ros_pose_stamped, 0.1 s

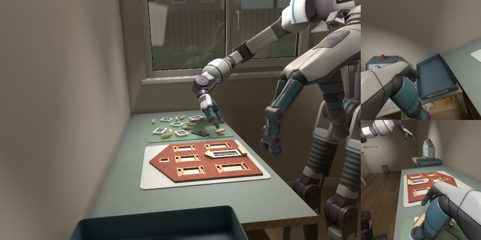R 445 -300 71, -40 36 -84, 66 75 2, 46, tips 22 13 154, 22 103 155, 9 54 93. L 673 483 282, 0 0 -100, -100 0 0, 119, tips 21 13 152, 30 -130 154, 6 -130 154. Base. Camera 977 780 418, -28 -92 -26, -95 30 -5
right_pose: {position: {x: 0.4453, y: -0.2996, z: 0.0711}, orientation: {x: -0.335, y: -0.900, z: -0.106, w: 0.260}}
right_gripper: {position: 0.0458}
right_thumb: {thumb_x: 0.0217, thumb_y: 0.0127, thumb_z: 0.1535}
right_index: {index_x: 0.0216, index_y: 0.1035, index_z: 0.1548}
right_middle: {middle_x: 0.0087, middle_y: 0.0542, middle_z: 0.0927}
left_pose: {position: {x: 0.6725, y: 0.4833, z: 0.2819}, orientation: {x: 0.707, y: -0.707, z: 0.000, w: 0.000}}
left_gripper: {position: 0.1190}
left_thumb: {thumb_x: 0.0214, thumb_y: 0.0135, thumb_z: 0.1519}
left_index: {index_x: 0.0300, index_y: -0.1296, index_z: 0.1536}
left_middle: {middle_x: 0.0058, middle_y: -0.1301, middle_z: 0.1545}
base: {forward: 0.0000, left: 0.0000, turn_left: 0.000}

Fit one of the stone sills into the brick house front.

right_pose: {position: {x: 0.4450, y: -0.3008, z: 0.0710}, orientation: {x: -0.372, y: -0.879, z: -0.124, w: 0.271}}
right_gripper: {position: 0.0459}
right_thumb: {thumb_x: 0.0216, thumb_y: 0.0124, thumb_z: 0.1535}
right_index: {index_x: 0.0218, index_y: 0.1037, index_z: 0.1547}
right_middle: {middle_x: 0.0087, middle_y: 0.0542, middle_z: 0.0931}
left_pose: {position: {x: 0.6726, y: 0.4833, z: 0.2819}, orientation: {x: 0.707, y: -0.707, z: 0.000, w: 0.000}}
base: {forward: 0.0001, left: -0.0001, turn_left: 0.000}
